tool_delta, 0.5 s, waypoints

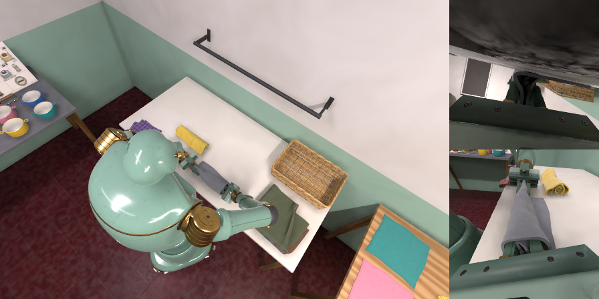R 39 1248 488, -71 39 59, 53 -27 81, 18. L -85 1265 582, 71 38 -60, 64 1 77, 18. Base. Camera 1288, 5 86 51, 100 -6 0

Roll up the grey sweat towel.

R498500490500500500499 L500499500500501501494
